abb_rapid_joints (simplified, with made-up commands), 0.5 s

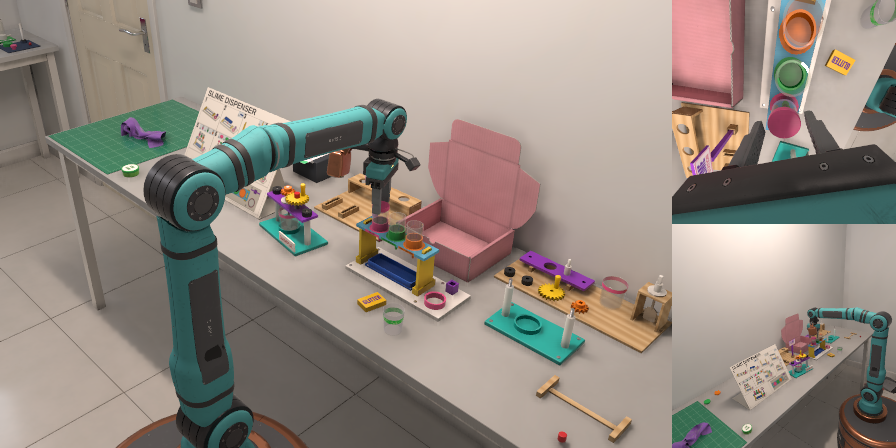R joints -1 -5 101 0 84 -113, 607 5 997, 0 0 -100, -92 -39 0, 56. Base. Camera -519 -999 1838, 60 62 -51, 72 -69 0
MoveAbsJ [-0.5,-4.9,101.1,0.1,83.7,-112.5], v10, fine, tool0;
g_MoveTo 56.0;
Set_base [0.0,0.0,0.0];

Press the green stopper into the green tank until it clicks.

MoveAbsJ [-4.3,-5.8,95.9,0.0,89.8,-108.7], v150, fine, tool0;
